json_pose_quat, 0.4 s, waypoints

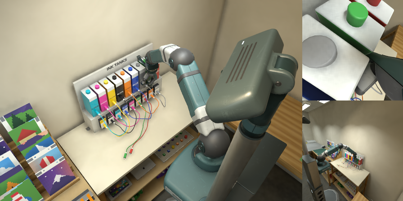R 645 -229 157, 20 56 -81, -12 -81 -58, 0, tips 18 37 105, 18 59 107, 6 45 63. Base. Camera -110 531 1197, 46 -50 -74, -73 -68 1
{"arm": {"position": [0.645, -0.229, 0.157], "rotation": [0.300, -0.947, 0.086, -0.078], "gripper": 0.000, "thumb": [0.018, 0.037, 0.105], "index": [0.018, 0.059, 0.107], "middle": [0.006, 0.045, 0.063]}, "base": [0.000, 0.000, 0.000]}

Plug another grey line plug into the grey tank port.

{"arm": {"position": [0.647, -0.229, 0.155], "rotation": [0.299, -0.947, 0.084, -0.079], "thumb": [0.021, 0.060, 0.090], "index": [0.023, 0.037, 0.092], "middle": [0.006, 0.045, 0.064]}}
